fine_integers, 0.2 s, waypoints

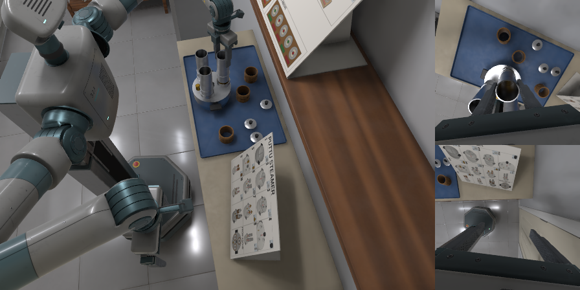R 370 -475 474, 0 0 -100, 0 -100 0, 128. L 531 298 263, 0 0 -100, 65 -76 0, 55. Base. Camera 531 -618 1209, -3 47 -88, 100 -1 -4
37032,-47515,47386,-31395,-4,39,12800,53096,29770,26311,-29443,-10950,-23,5517,0,0,0

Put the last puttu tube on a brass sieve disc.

37035,-47507,47389,-31392,-3,38,12800,53112,29743,25634,-29450,-10947,-52,4284,-1,1,-2
